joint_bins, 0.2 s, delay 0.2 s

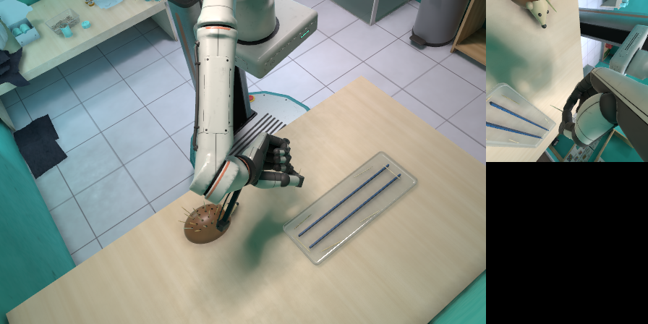R joints 53 50 72 -15 122 74, 512 -328 111, 59 63 -50, -80 40 -45, 0, tips 25 59 155, 27 74 157, 9 62 100, -14 58 89, -31 56 81. Torso joints 520. Base. Camera 821 -728 954, -44 34 -83, 73 68 -11

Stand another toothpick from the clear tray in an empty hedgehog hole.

141 126 139 148 123 131 1 128 128 128 128 128 128 128 128 128 128 128 128 128 128 128 128 128 128 128
